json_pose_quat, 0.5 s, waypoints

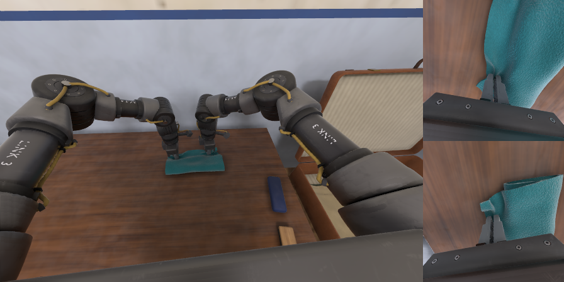R 575 -37 136, 1 0 -100, -100 -6 -1, 4. L 562 129 138, 1 0 -100, -100 -6 -1, 4. Base. Head -6 49. Camera 127 -8 731, 66 -7 -75, -10 -100 0
{"right": {"position": [0.575, -0.037, 0.136], "rotation": [0.004, -0.729, 0.684, -0.001], "gripper": 0.004}, "left": {"position": [0.562, 0.129, 0.138], "rotation": [0.003, -0.728, 0.685, -0.003], "gripper": 0.004}, "base": [0.000, 0.000, 0.000], "head": [-0.100, 0.851]}

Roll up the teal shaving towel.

{"right": {"position": [0.573, -0.038, 0.138], "rotation": [0.001, -0.729, 0.684, 0.002], "gripper": 0.000}, "left": {"position": [0.560, 0.130, 0.138], "rotation": [0.000, -0.728, 0.685, 0.001]}}
